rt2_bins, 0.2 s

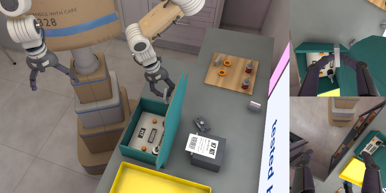R 343 -52 338, 0 0 -100, 0 100 0, 126, tips 0 -74 146, 0 74 147. L 339 341 154, 18 28 -94, 31 89 33, 8, tips 0 11 146, 0 -14 146. Base. Camera 950 208 985, -60 4 -80, 17 98 -7

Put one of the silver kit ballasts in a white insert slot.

0 128 128 128 128 128 128 0 128 128 128 128 128 128 161 110 122 134 126 114 255 128 128 128 128 128 128 128 128 128
